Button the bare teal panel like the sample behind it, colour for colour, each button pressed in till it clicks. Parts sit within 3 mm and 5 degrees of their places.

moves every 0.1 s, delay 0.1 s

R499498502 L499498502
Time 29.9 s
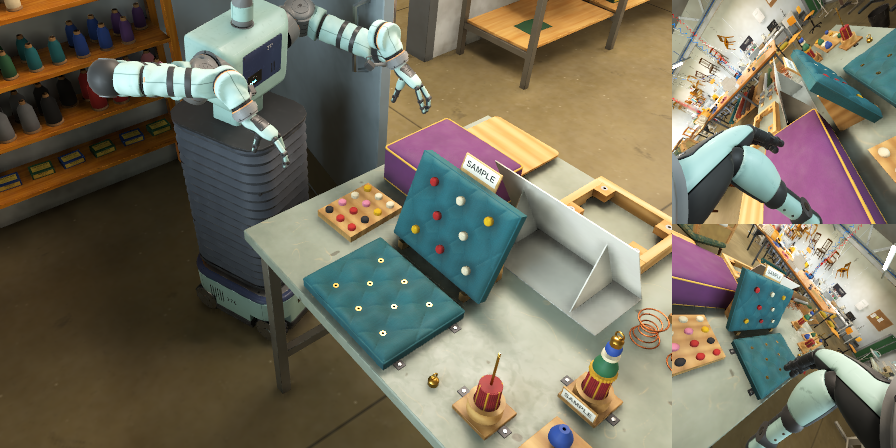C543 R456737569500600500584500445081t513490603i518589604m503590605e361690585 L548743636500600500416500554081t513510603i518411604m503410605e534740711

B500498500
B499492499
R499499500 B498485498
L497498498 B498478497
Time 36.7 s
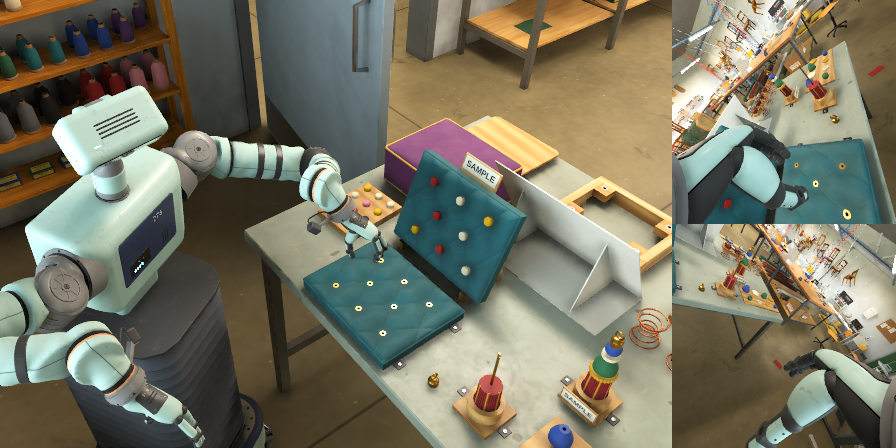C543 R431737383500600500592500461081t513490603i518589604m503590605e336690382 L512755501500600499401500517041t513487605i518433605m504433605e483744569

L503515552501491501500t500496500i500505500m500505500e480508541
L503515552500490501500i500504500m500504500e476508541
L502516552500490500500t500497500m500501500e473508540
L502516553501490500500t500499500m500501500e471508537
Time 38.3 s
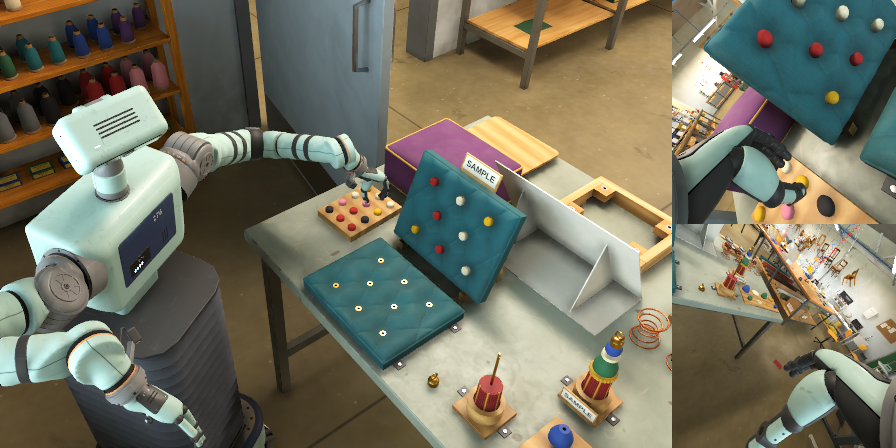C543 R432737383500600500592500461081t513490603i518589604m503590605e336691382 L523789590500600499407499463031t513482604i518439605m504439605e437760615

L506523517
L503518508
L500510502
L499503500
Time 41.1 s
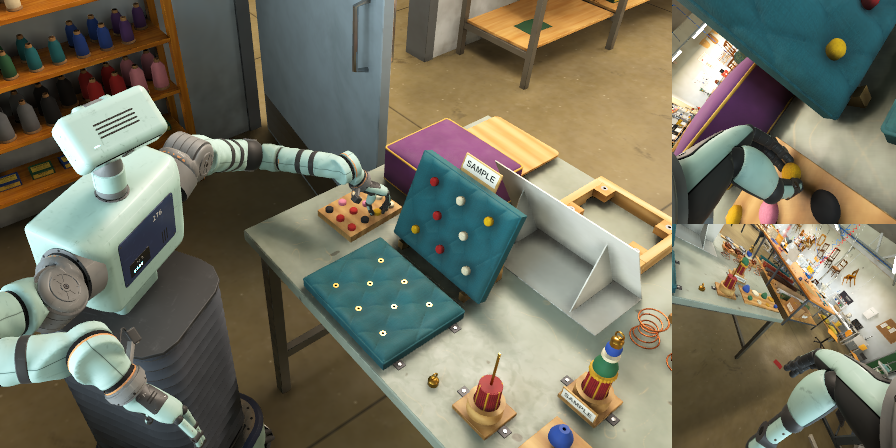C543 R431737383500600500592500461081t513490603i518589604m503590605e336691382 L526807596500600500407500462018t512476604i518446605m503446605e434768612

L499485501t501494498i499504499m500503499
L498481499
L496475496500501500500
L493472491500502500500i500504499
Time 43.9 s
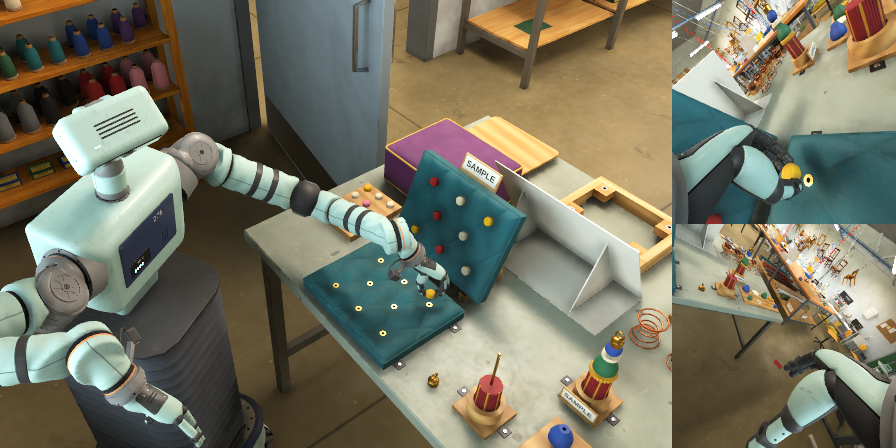C543 R431737383500600500592500461081t513490603i518589604m503590605e336690382 L554797509500600500400500507018t512477605i517446605m504446605e476764560

Lm500502499
hold
L499499501
hold
hold
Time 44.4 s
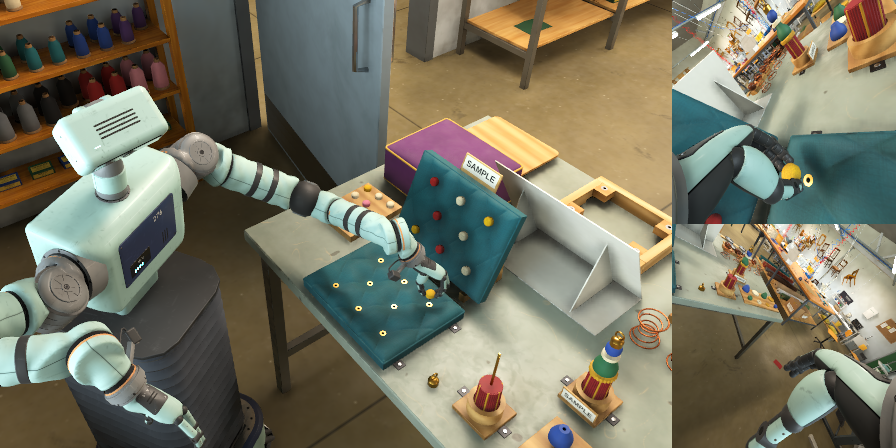C543 R431737383500600500592500461081t513490603i518589604m503590605e336690382 L554797509500600500400500507019t512477604i518446605m504446605e476764560

L499503501
L499508501
L499510500
L499511501
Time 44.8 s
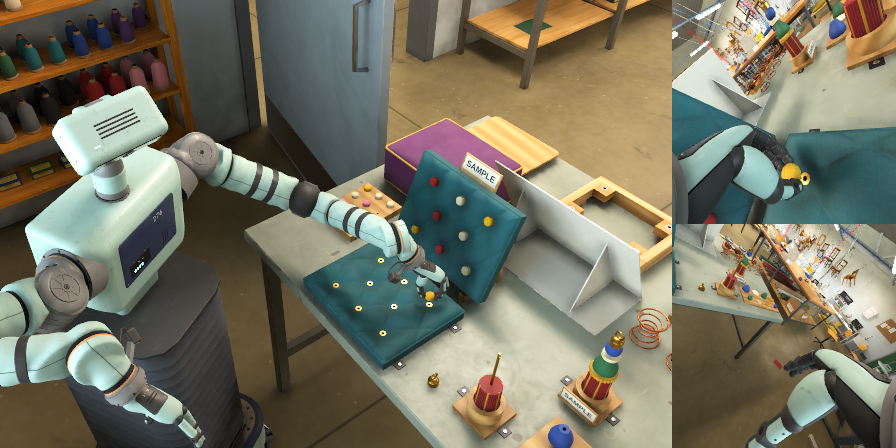C543 R431737383500600500592500461081t513490603i518589604m503590605e336690382 L554800509500600500400500507019t512477604i518446605m504446605e476765560

L499509501
L499506501t501495499i500503500m500502500
Lt500498500i500501500m500501500
Lt500501500i500499500m500499500
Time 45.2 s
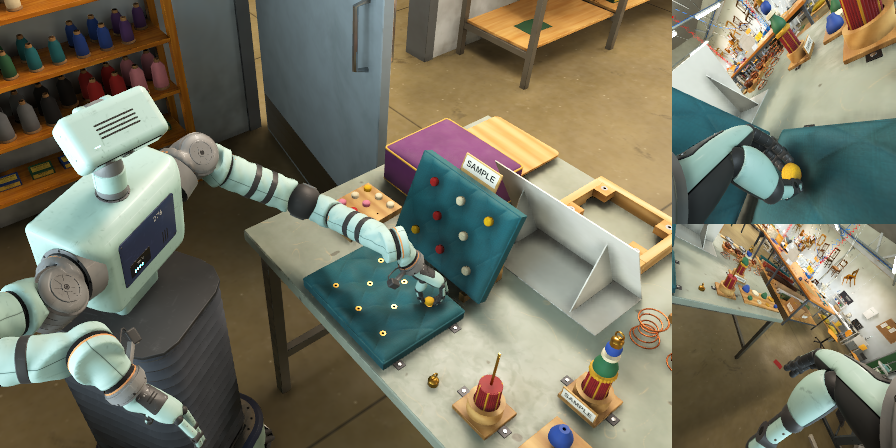C543 R431737383500600500592500461081t513490603i518589604m503590605e336690382 L554804509500600500400500507019t512477605i518446605m503445605e475766560

L499497501t500502500
L499496501t500502500i500498500m500498500
L500494502t500502500i500498500m500497500
L500491502t501495500i500503500m500503500
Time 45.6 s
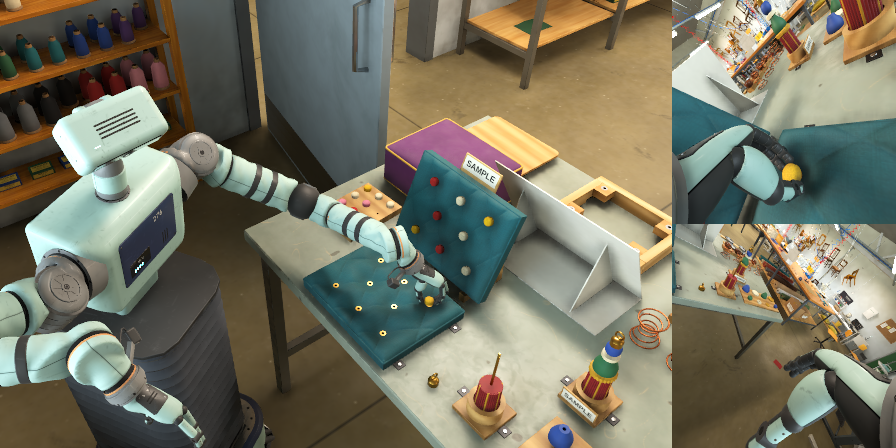C543 R431737383500600500592500461081t513490603i518589604m503590605e336690382 L554803509500600500400500507023t512479605i518444605m503444605e475766560

L499490502t501493500i500505500m500505500
L499491501i500505500
Lt500494500i500505500m500505500
L499499501t500498500i500502500m500501500
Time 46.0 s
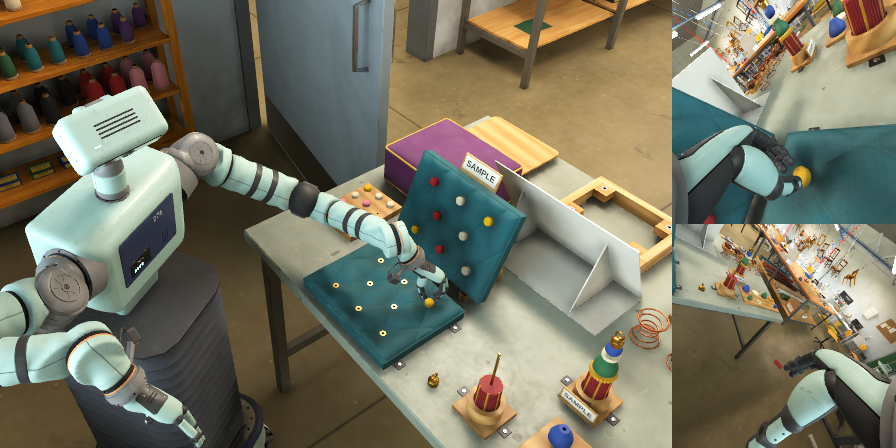C543 R431737383500600500592500461081t513490603i518589604m503590605e336690382 L554800509500600500400500507014t513474605i518448605m503447605e475765560

L499502501t500495498i500504499m500502499
L499503501t500498500i500502500m500503500
L499504501t500497499i500502499m500501499
L499505501t500494499i500504499m500502500
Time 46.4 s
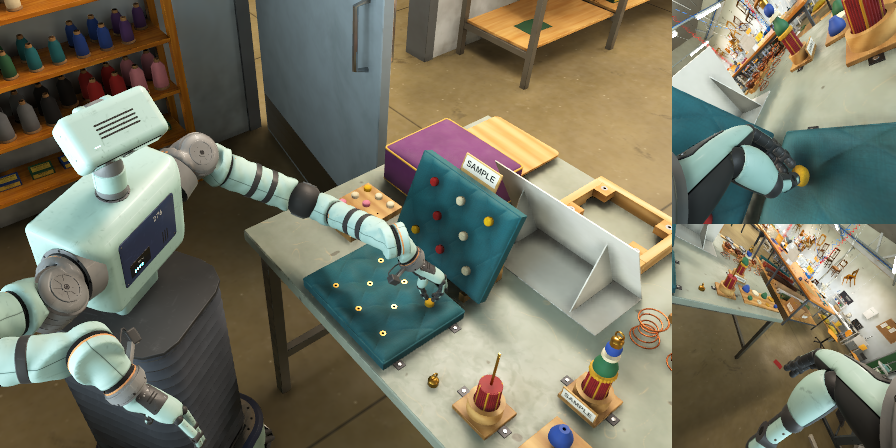C543 R431737383500600500592500461081t513490603i518589604m503590605e336690382 L554802509500600500400500507005t513469604i518452605m503451605e475765560

L499506501t500500501i500500501
L499509501t500499500i500501500
L499514502t501496498i500502499m500501499
L499518503
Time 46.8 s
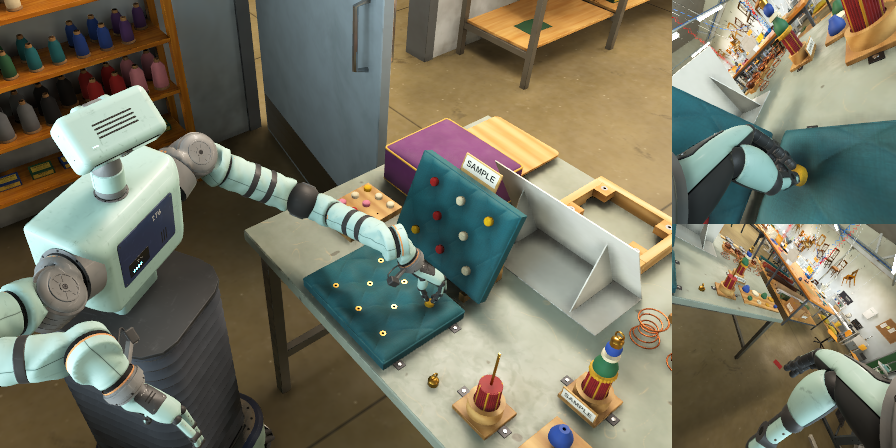C543 R431737383500600500592500461081t513490603i518589604m503590605e336690382 L555803509502600500400502507003t513468604i518453605m503451605e475766560

L499518503
hold
hold
L499505502m500501500
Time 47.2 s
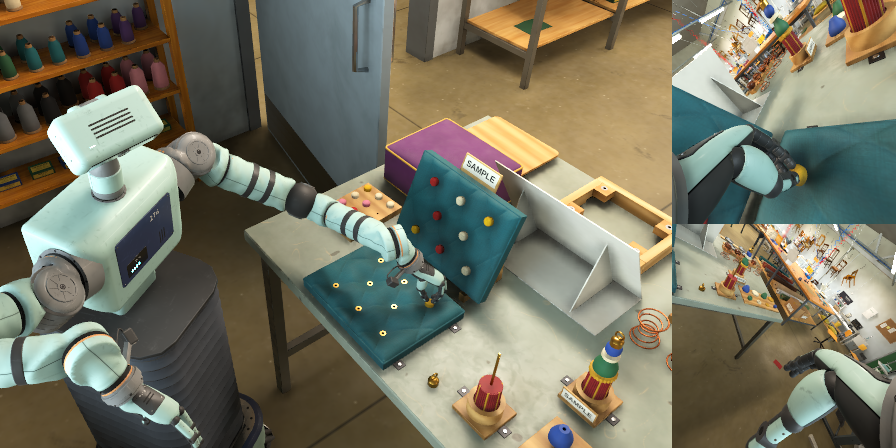C543 R430737383500600501592500461081t513490603i518589604m503590605e336691382 L555803509503600499400503507004t513468604i518453604m503452604e475766560

L498492504t501500500i500499501m500498501
L494479511500499502500t500510501i500492501m500491501
L487469519500497501500t499516502i500486501m500488501
L478475531500495500500t499514501m500490500e492501530
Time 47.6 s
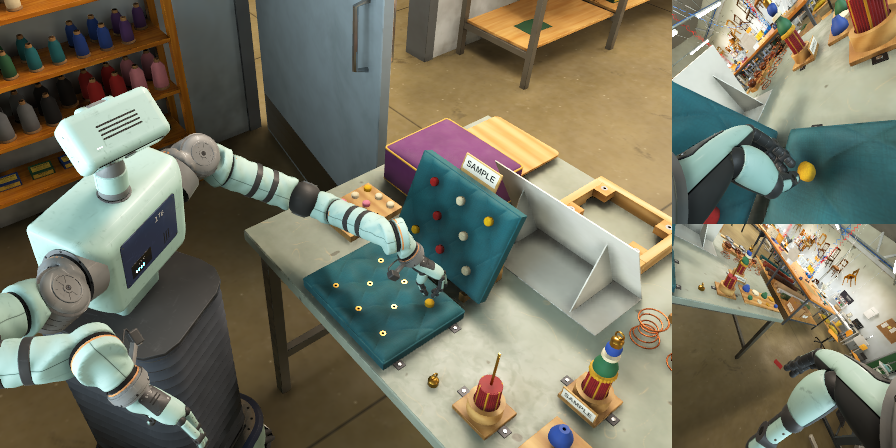C543 R432738382500600501592501461081t513490603i518589604m503590605e336691382 L553798512500600500400500505011t513471604i518449605m503447605e475766562

L472485541500493500500m500494500
L471494545500493500500
L472499546500493501500
L472500546500493501500
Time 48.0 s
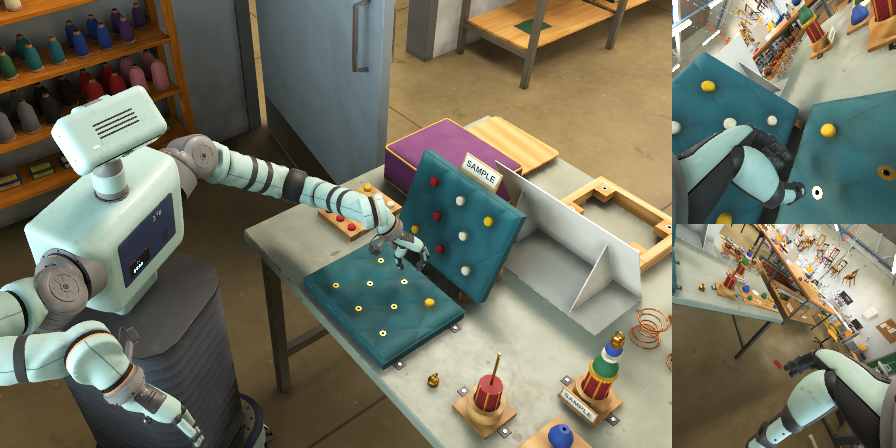C543 R431737383500600500592500461081t513490603i518589604m503590605e336690382 L541793529501600500400501496030t512482604i518439606m503439605e468768578

L472499546500492501500
L471499546500492501500
L470499546501493500500
L471498546501493500500
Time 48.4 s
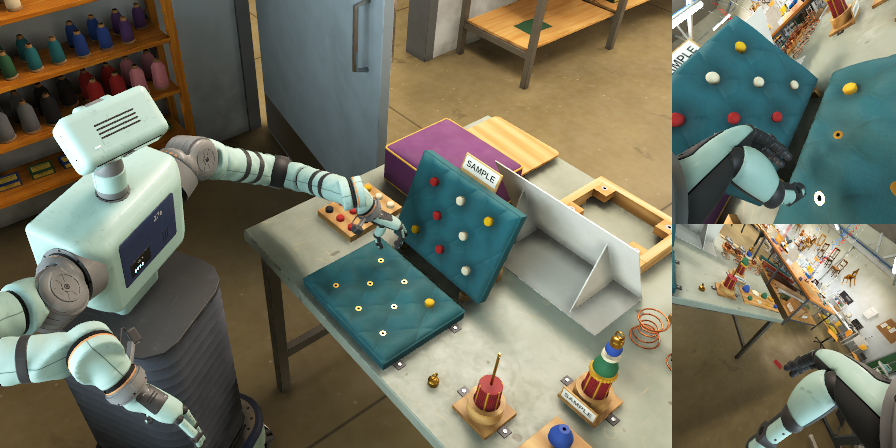C543 R432737383500600500592500461081t513490603i518589604m503590605e336690382 L531793547500600499401500486031t512482604i518439606m503439605e456769595

L473498547500492501500
L479499549500492501500
L487500551501493501500
L499500551501493501500
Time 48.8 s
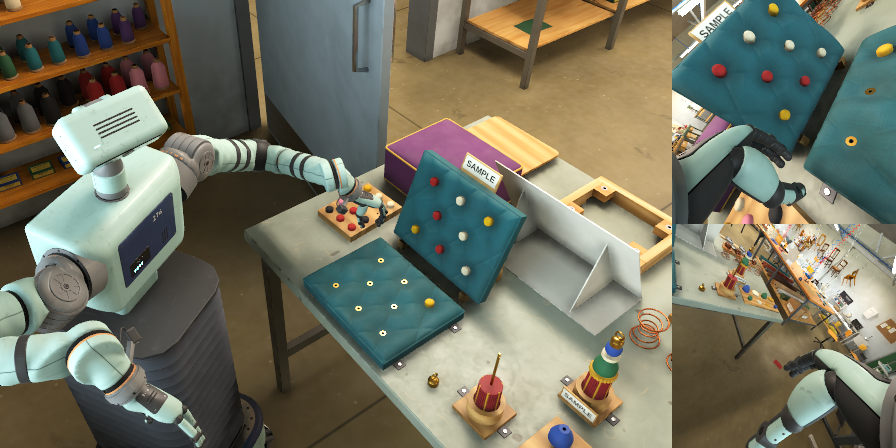C543 R431737383500600500592500461081t513490603i518589604m503590605e336691382 L519793570500600499403500474031t512482604i518439606m503439605e441766610

L512499549500493500500
L522499546500493500500
L528500543501493500500
L529503538501495499500
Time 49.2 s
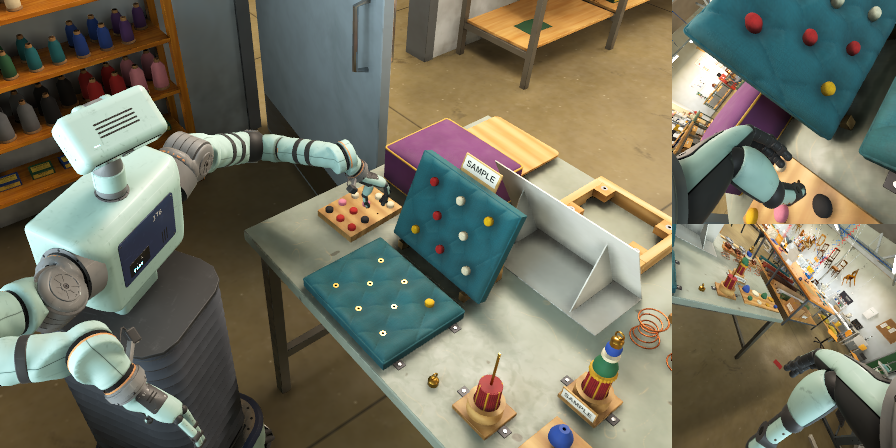C543 R431737383500600500592500461081t513490603i518589604m503590605e336691382 L525793591499600499407499464031t512482604i518439606m503439605e436762615

L526506532
L517510523501499499500
L509512513
L504508505
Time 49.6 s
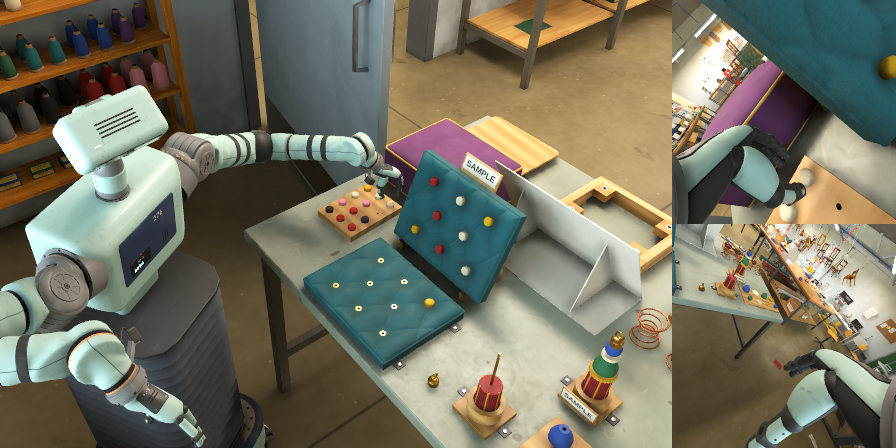C543 R432737383500600500592500461081t513490603i518589604m503590605e336691382 L535797603500600499408500461031t512482604i518439606m503439605e441761613

hold
L499499500500500500500
hold
L499498500
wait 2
L499498499
hold
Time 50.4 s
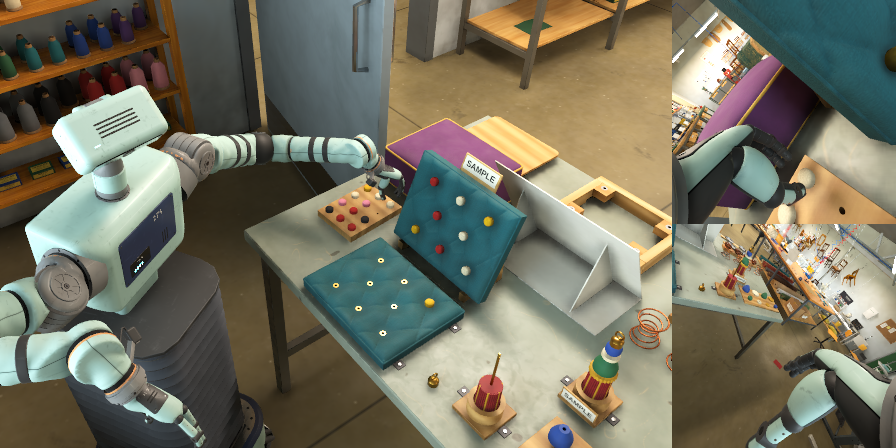C543 R431737383500600500592500461081t513490603i518589604m503590605e336691382 L536799604500600500408500461031t512482604i518439606m503439605e442762612

hold
hold
L499506500
L499514499
L499516499
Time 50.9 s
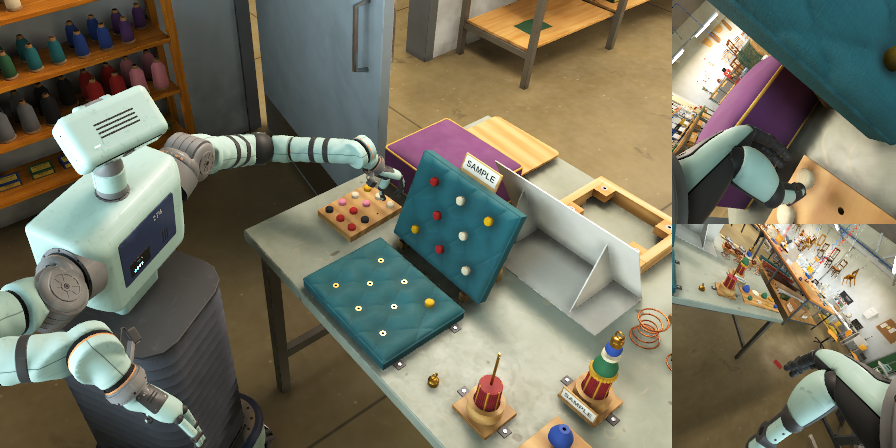C543 R431737383500600500592500461081t513490603i518589604m503590605e336691382 L536799604500600500408500461031t512482604i518439606m503439605e442763612

L499513500t500497500i500504500m500502500
L499508500t500494500i500506500m500505500
L499503500i500506500
L499500500t500495500i500506500m500505500
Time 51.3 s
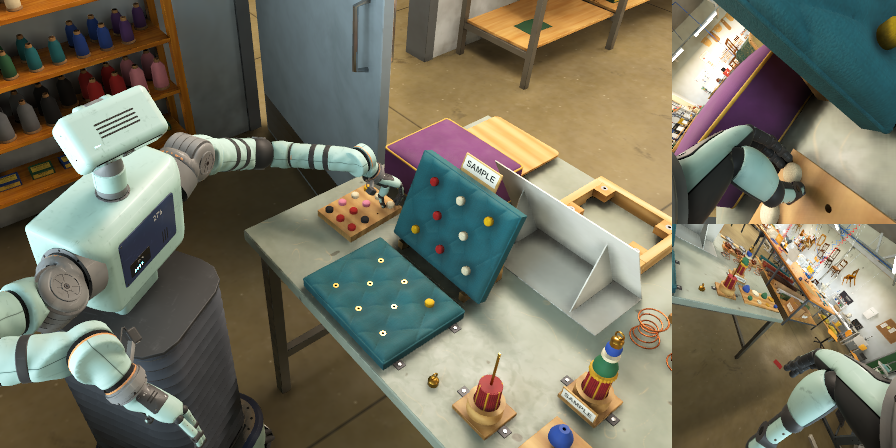C543 R432737383500600500592500461081t513490603i518589604m503590605e336691382 L536806604500600500408500461028t512481604i518441606m503440605e441765610

Lt500496500m500505500
Lt500501500i500503499m500502500
Lt501496499i500505499m500500499
Lt501491498i499507498m500501499
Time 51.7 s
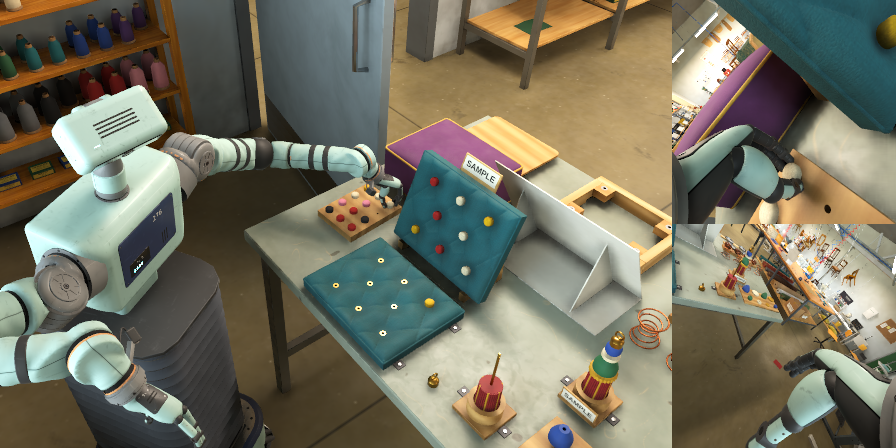C543 R431737383500600500592500461081t513490603i518589604m503590605e336691382 L536807604500600500408500461020t512477605i518445606m503445605e441765610

Lt501490497
Lt501490498i499508498m500503500
L498496500
L498491501t501491498m500503499
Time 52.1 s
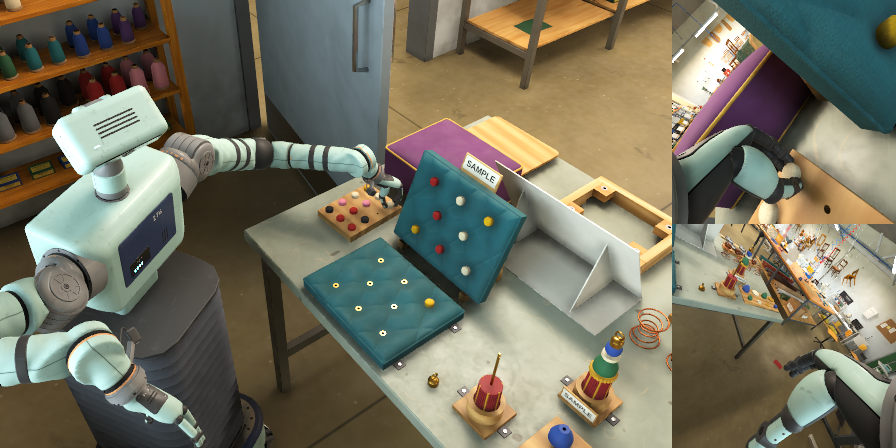C543 R431737383500600500592500461081t513490603i518589604m503590605e336691382 L536807604500600500408500461018t513476604i518446606m503445605e441765610

L499485501t501492498i500507498
L499480499t500494498i500506498m500502499
L496475495500501500500
L491472491500502500500
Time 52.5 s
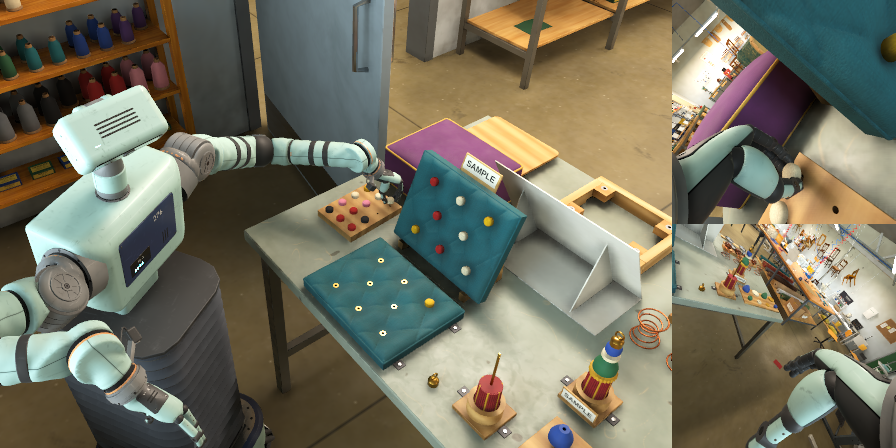C543 R432737383500600500592500461081t513490603i518589604m503590605e336691382 L536803604500600500408500461018t513476605i518446606m503445605e442763612

L483476481500504500500
L476483471500506500500t501491498
L472490465500507500500i500506498
L470495462500507500500t501490497i500507498
